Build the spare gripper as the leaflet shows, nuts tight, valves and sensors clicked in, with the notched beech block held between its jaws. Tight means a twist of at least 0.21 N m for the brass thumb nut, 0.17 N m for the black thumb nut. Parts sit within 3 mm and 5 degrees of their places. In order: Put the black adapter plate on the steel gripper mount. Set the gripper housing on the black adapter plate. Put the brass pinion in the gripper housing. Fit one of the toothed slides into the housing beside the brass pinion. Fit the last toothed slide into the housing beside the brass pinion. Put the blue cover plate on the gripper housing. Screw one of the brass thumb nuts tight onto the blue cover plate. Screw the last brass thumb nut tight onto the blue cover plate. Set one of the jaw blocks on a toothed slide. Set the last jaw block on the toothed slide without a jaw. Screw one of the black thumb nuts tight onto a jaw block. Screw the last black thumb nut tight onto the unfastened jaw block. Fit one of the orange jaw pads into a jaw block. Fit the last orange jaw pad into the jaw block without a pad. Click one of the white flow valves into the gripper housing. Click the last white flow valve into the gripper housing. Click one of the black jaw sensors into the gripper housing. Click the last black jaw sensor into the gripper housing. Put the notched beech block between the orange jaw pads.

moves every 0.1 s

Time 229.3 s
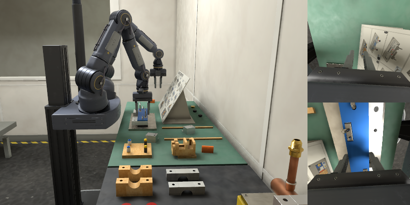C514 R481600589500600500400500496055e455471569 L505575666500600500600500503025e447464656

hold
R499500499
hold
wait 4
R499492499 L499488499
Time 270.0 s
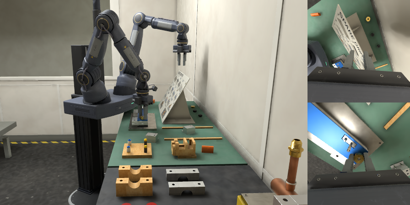C514 R483598562500600500568500427026e442474548 L544535652500600500588500452025e475460687

R498500501500557500500
R498500501500558500500
R498500501500556500500
R497500502500556500500
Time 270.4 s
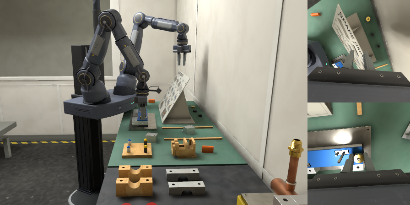C514 R483598562500600500493500400026e444472555 L544535652500600500588500452025e475460687

R497500502500557501500
R497500503500556501500
R497500503500555501500
R498500503500555501500
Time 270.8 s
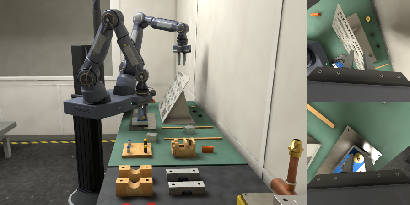C514 R482598561500600500424500435026e446470563 L544534652500600500588500452025e475460688

R498500504500557501500e507499518
R498500504500557500500
R499500504500557500500
R499500505501556500500
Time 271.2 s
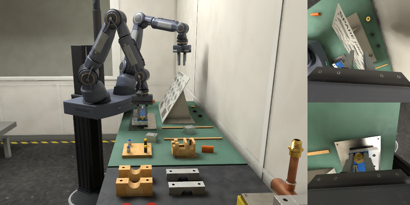C514 R482598561500600499401500512026e448469572 L543534652500600500588500452025e475461687

R499500505501555500500
R500500505501556500500
R500500504501557500500
R501500504500556500500
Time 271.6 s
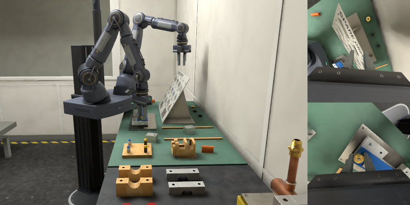C514 R482598561500600500439500579026e451470581 L543534652500600500588500452025e475461687

R501500504500556500500
R501500504500557500500
R502500503500557499500
R502500503500557499500
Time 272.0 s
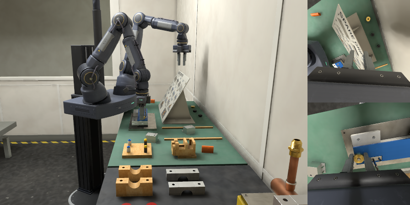C514 R482598562499600500514500599026e455472591 L543534652500600500588500452025e475461687

R502500502500553499500
R502500502500535499500
R502500501500513499500
hold
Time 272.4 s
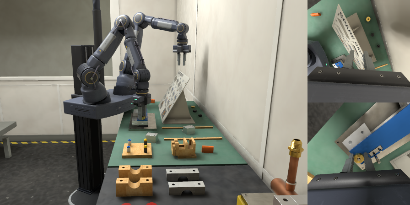C514 R482598562499600500553500585026e457475598 L543534652500600500588500452025e475461687

hold
R499500500500500500500
hold
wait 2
R499499500500500500500
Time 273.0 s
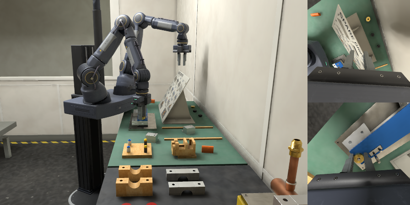C514 R482598562499600500554500584026e457475598 L544535652500600500588500452025e475461687

hold
hold
hold
R499499500500500500514
R499499500500500500507
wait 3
